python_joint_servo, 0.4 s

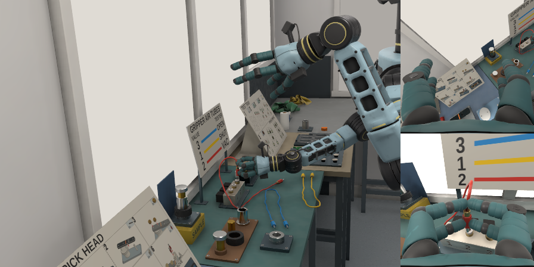R joints 18 21 -47 77 -82 -25 -151, 622 -98 129, 97 24 -8, 24 -97 -7, 0, tips 19 -6 109, 19 7 109, -19 10 108, -19 -10 107. L joints -7 63 68 122 -87 92 -117, 394 440 559, 85 -21 -48, -43 -80 -41, 112, tips 19 66 131, 19 -66 131, -19 -66 131, -19 66 131. Torso joints 803. Base. Camera 147 1458 737, 35 -90 -27, -94 -34 -7
right.servo_j([0.315, 0.372, -0.828, 1.339, -1.436, -0.428, -2.640])
right.gripper.move(0.000)
right.move_thumb(0.019, -0.006, 0.109)
right.move_index(0.019, 0.007, 0.109)
right.move_middle(-0.019, 0.010, 0.108)
right.move_ring(-0.019, -0.010, 0.107)
left.servo_j([-0.117, 1.106, 1.187, 2.125, -1.519, 1.612, -2.046])
left.gripper.move(0.112)
left.move_thumb(0.019, 0.066, 0.131)
left.move_index(0.019, -0.066, 0.131)
left.move_middle(-0.019, -0.066, 0.131)
left.move_ring(-0.019, 0.066, 0.131)
torso.move(0.803)
base.move(0.000, 0.000, 0.000)

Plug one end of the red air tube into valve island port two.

right.servo_j([0.344, 0.276, -0.845, 1.225, -1.507, -0.542, -2.664])
right.move_thumb(0.019, 0.003, 0.102)
right.move_index(0.019, -0.006, 0.099)
right.move_middle(-0.019, 0.000, 0.101)
right.move_ring(-0.019, 0.000, 0.100)
left.servo_j([-0.117, 1.106, 1.187, 2.126, -1.518, 1.611, -2.045])
